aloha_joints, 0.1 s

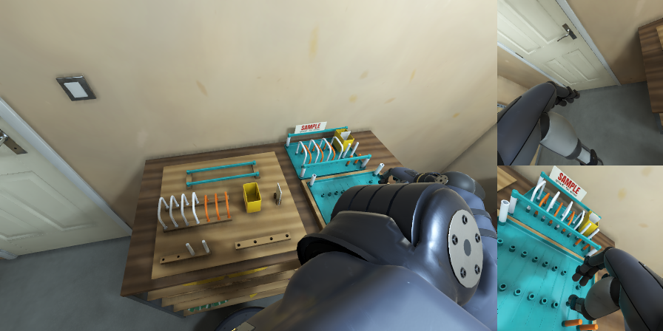R joints -48 20 72 96 67 -54 -25, 95 -691 158, 6 -5 -100, 78 -63 7, 21, tips 15 29 124, 23 64 125, 7 65 126, -10 40 66, -21 39 60. L joints 24 61 9 141 67 -107 42, 392 318 429, 0 0 -100, -100 0 0, 96, tips 15 12 123, 21 -106 124, 4 -106 125, -13 -107 122, -28 -104 102. Torso joints 849. Base. Head -41 49. Camera 108 -51 758, 50 -44 -75, -66 -75 0
[0.411, 1.073, 0.152, 2.455, 1.170, -1.871, 0.725, 1.00, 0.015, 0.012, 0.123, 0.021, -0.106, 0.124, 0.004, -0.106, 0.125, -0.013, -0.107, 0.122, -0.028, -0.104, 0.102, -0.846, 0.347, 1.254, 1.673, 1.177, -0.944, -0.431, 0.22, 0.015, 0.029, 0.124, 0.023, 0.064, 0.125, 0.007, 0.065, 0.126, -0.010, 0.040, 0.066, -0.021, 0.039, 0.060, 0.849, 0.000, 0.000, 0.000, -0.722, 0.850]

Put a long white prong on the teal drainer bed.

[0.410, 1.073, 0.155, 2.456, 1.172, -1.872, 0.725, 1.00, 0.015, 0.012, 0.123, 0.021, -0.106, 0.124, 0.004, -0.106, 0.125, -0.013, -0.107, 0.122, -0.028, -0.104, 0.102, -0.814, 0.370, 1.158, 1.788, 1.119, -0.967, -0.378, 0.22, 0.015, 0.029, 0.124, 0.024, 0.064, 0.125, 0.007, 0.065, 0.125, -0.010, 0.040, 0.066, -0.021, 0.039, 0.059, 0.849, 0.000, 0.000, 0.000, -0.721, 0.850]
